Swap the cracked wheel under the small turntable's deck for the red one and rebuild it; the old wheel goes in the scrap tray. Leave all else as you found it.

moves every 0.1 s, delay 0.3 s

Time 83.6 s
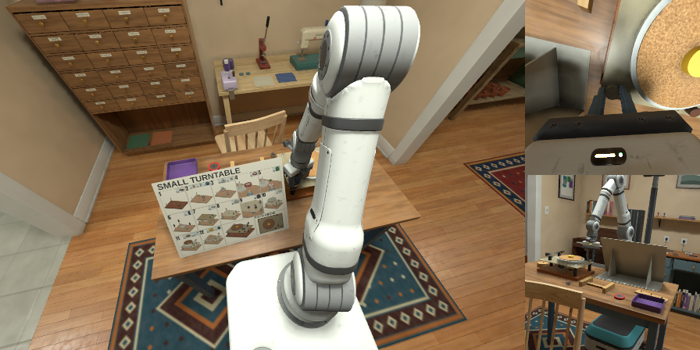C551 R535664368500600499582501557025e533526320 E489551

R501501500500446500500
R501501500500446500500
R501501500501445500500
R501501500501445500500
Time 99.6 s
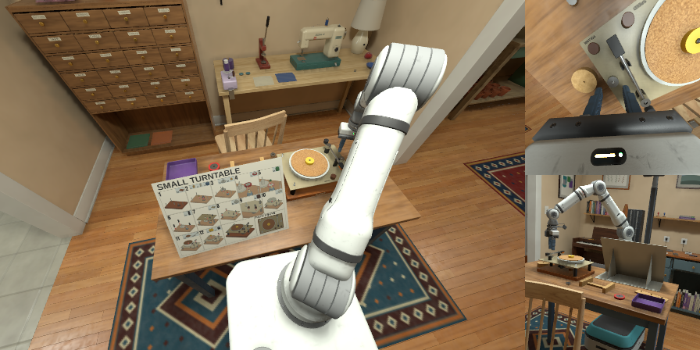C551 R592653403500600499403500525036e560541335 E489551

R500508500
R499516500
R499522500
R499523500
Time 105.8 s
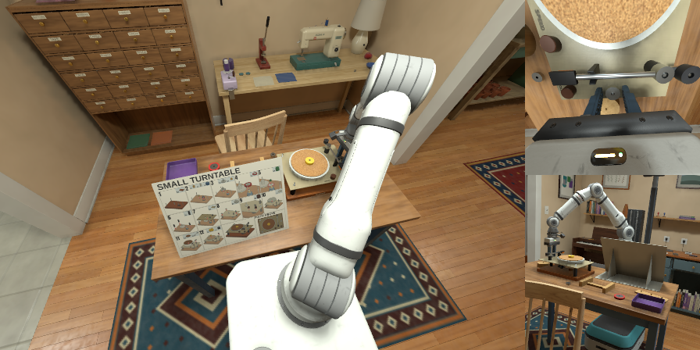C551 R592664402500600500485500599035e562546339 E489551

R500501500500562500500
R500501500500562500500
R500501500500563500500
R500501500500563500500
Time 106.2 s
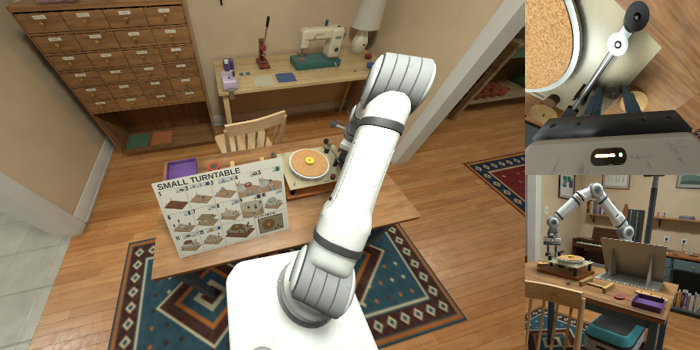C551 R592664403500600500576500565035e562545339 E489551

R500501500500562500500
R500501500500562500500
R500501500501562500500
R500501500501562500500
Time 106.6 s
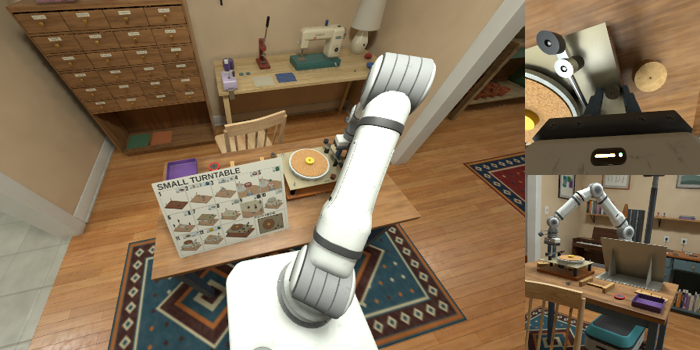C551 R592664403500600500600500492035e562546339 E489551

R500501499500562501500
R500501500500562501500
R500501500500562500500
R500501500500562500500
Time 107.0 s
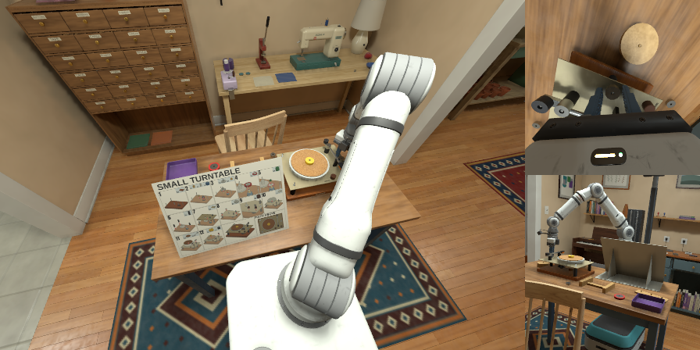C551 R592664403500600500546500411035e562545339 E489551

R500501500500562500500
R500501500501562500500
R500501500501562500500
R500500499500558500482
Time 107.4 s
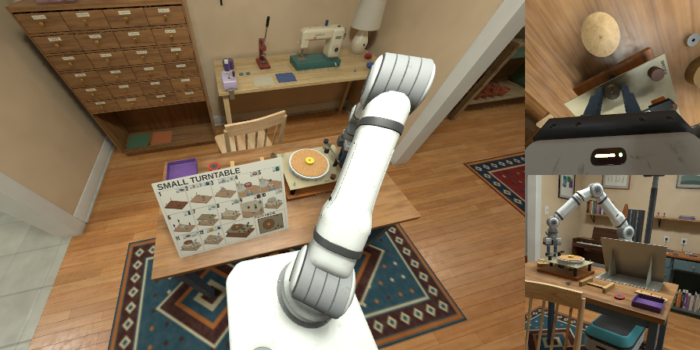C551 R592664403500600499470499405035e562546339 E489551

R500501500500538500500
R500501500
hold
R500501500500500500500
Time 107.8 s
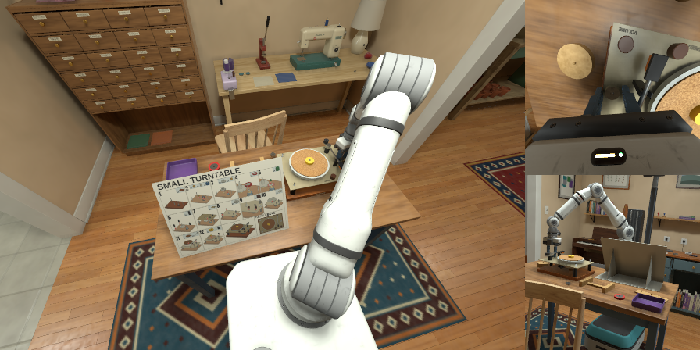C551 R592664403500600500408500462035e562545339 E489551

hold
R500501500500496500500
R500501500500475500490
R500501500500452500500
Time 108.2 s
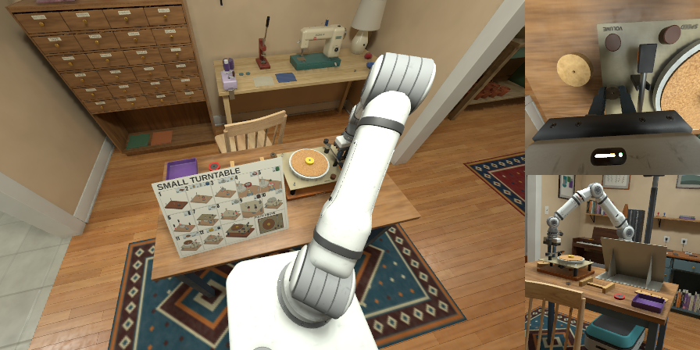C551 R592664403500600500403500475024e562546339 E489551

R500501500500440500500
R500501500500438500500
R500501500500438500500
R500501500500438499500
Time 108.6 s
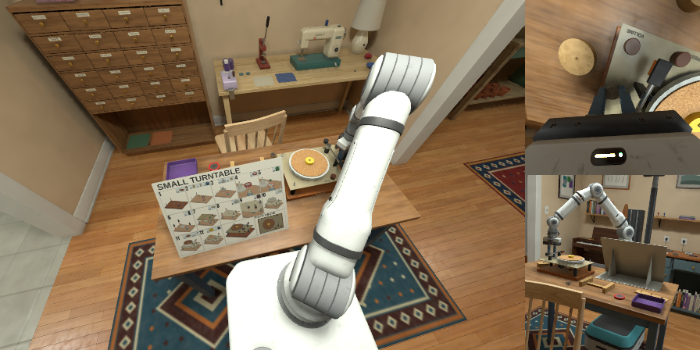C551 R592664403500600500432500427024e562546339 E489551

R500501500500438499500
R500501500500437499500
R500501500500437499500
R500501500500438499500
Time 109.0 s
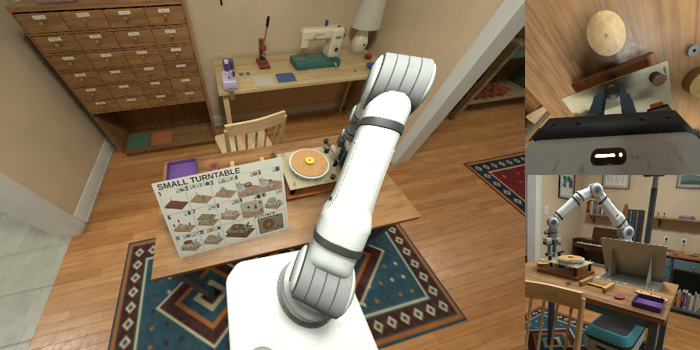C551 R592664403500600500504500400024e562546339 E489551

R500501499500438499500
R500501499500438499500
R500501499500438499500
R500501499500438499500
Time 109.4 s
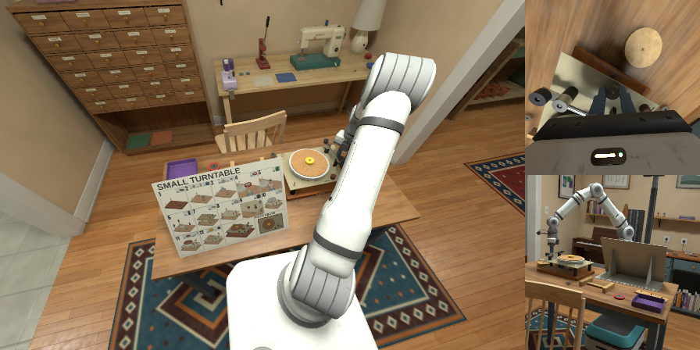C551 R592664403500600500587500450024e562545339 E489551

R500501499499438499500
R500501499500437499500
R500501499500437499500
R500501499500438499500
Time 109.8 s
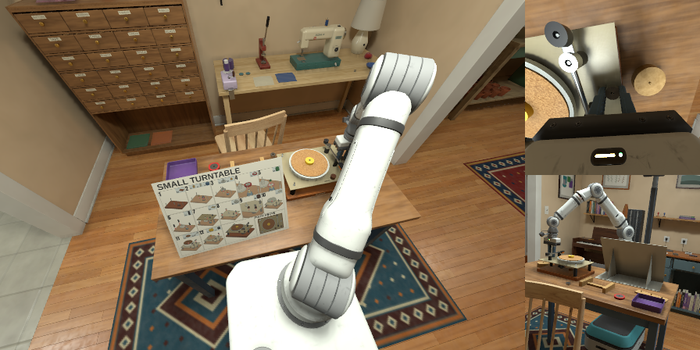C551 R592664403499600500593500537024e562545339 E489551

R500501500500438499500
R500501500500442499500
R500501500500463499500
R500501500500485499500
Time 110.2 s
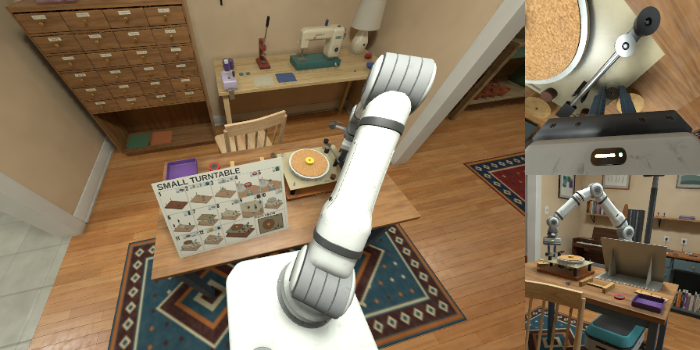C551 R592664403499600500540500592024e562545339 E489551

hold
hold
R500501500500500500511
hold
